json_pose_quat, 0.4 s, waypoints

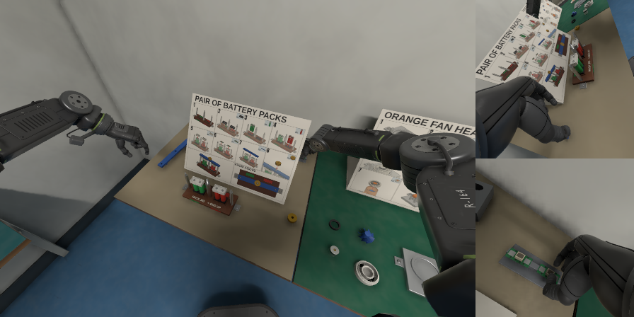R 668 -318 18, 0 20 -98, 89 -45 -9, 7, tips 14 26 91, 15 53 91, 5 37 63, -8 34 56, -18 33 50. L 585 297 156, 0 0 -100, -15 99 0, 25, tips 13 -14 104, 13 -66 105, 5 -37 62, -9 -33 55, -18 -33 50. Base. Camera 134 -5 600, 67 -4 -74, -7 -100 0
{"right": {"position": [0.668, -0.318, 0.018], "rotation": [0.085, -0.851, -0.517, -0.051], "gripper": 0.007, "thumb": [0.014, 0.026, 0.091], "index": [0.015, 0.053, 0.091], "middle": [0.005, 0.037, 0.063], "ring": [-0.008, 0.034, 0.056], "little": [-0.018, 0.033, 0.050]}, "left": {"position": [0.585, 0.297, 0.156], "rotation": [0.000, 0.074, -0.997, 0.001], "gripper": 0.025, "thumb": [0.013, -0.014, 0.104], "index": [0.013, -0.066, 0.105], "middle": [0.005, -0.037, 0.062], "ring": [-0.009, -0.033, 0.055], "little": [-0.018, -0.033, 0.050]}, "base": [0.000, 0.000, 0.000]}

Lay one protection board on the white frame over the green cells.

{"right": {"position": [0.667, -0.317, 0.014], "rotation": [0.081, -0.852, -0.514, -0.053], "gripper": 0.003, "thumb": [0.014, 0.029, 0.091], "index": [0.015, 0.050, 0.091], "ring": [-0.008, 0.033, 0.055], "little": [-0.018, 0.033, 0.051]}, "left": {"thumb": [0.013, -0.013, 0.104], "little": [-0.018, -0.033, 0.049]}}
